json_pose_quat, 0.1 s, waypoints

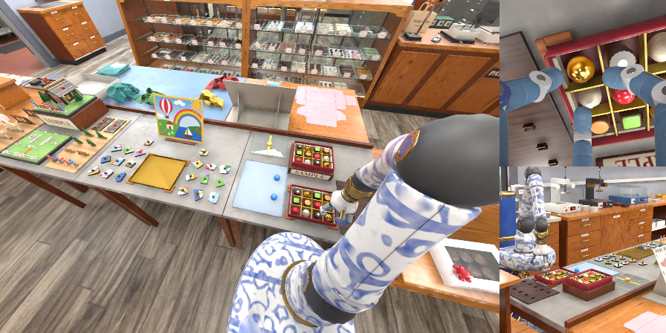R 345 -98 59, 0 0 -100, 70 71 0, 40, tips 0 -28 146, 25 14 146, -24 14 146. Base. Camera 12 168 714, 59 14 -80, 23 -97 0
{"arm": {"position": [0.345, -0.098, 0.059], "rotation": [0.001, 0.378, 0.926, 0.000], "gripper": 0.040, "thumb": [0.000, -0.028, 0.146], "index": [0.025, 0.014, 0.146], "middle": [-0.024, 0.014, 0.146]}, "base": [0.000, 0.000, 0.000]}

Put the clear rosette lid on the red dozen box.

{"arm": {"position": [0.355, -0.078, 0.095], "rotation": [-0.001, 0.377, 0.926, 0.002], "gripper": 0.047, "thumb": [0.000, -0.031, 0.146], "index": [0.027, 0.016, 0.146], "middle": [-0.027, 0.016, 0.146]}, "base": [0.000, 0.000, 0.001]}
